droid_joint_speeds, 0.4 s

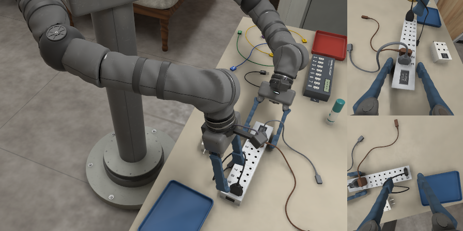R joints 77 7 -81 53 -134 86 -6, 710 -1 97, 23 14 -96, 46 -89 -2, 74. L joints 32 40 -38 86 -118 64 -60, 622 182 24, 38 -63 -68, -86 -51 0, 72. Camera 1015 -341 762, -59 35 -73, 50 86 0

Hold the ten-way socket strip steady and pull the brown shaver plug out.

[0.00, 0.01, 0.12, 0.18, -0.08, 0.27, 0.68, 0.41, 0.01, -0.03, -0.01, -0.03, -0.01, -0.01, 0.00, 0.42]
